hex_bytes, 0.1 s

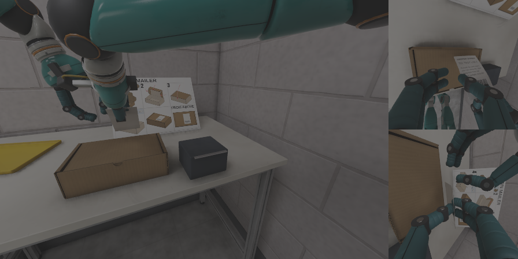R -195 85 382, -29 60 75, -22 -80 56, 0, tips 0 -5 144, 12 5 146, -12 6 146. L -273 96 395, 37 92 15, 86 -40 32, 17, tips 0 18 145, 12 -17 146, -12 -17 146. Base. Camera 274, 0 35 94, 100 0 0

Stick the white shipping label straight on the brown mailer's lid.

81077C8477DE80780DFFF800800800800800800800800800800800800800800800DC2800800800800800800800800800800800800
